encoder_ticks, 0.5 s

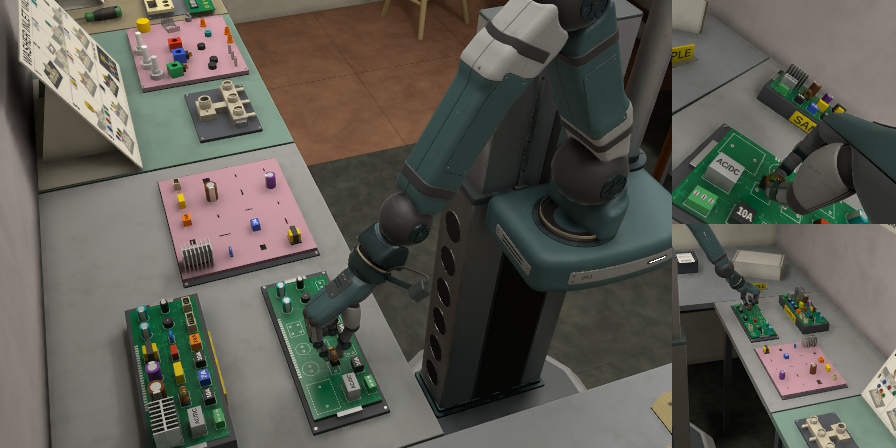R joints 82 15 135 -9 14, 144 -453 51, 15 -3 -99, -5 -100 2, 0, tips 15 39 124, 16 55 125, 7 44 66. Torso joints 541. Base. Camera 777 -657 909, -70 23 -67, 32 95 0
2985,2224,3582,1940,2202,0,15,39,124,16,55,125,7,44,66,541,0,0,2048

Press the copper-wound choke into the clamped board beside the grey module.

2986,2251,3587,1903,2199,0,16,43,123,17,52,124,7,45,65,541,0,0,2048
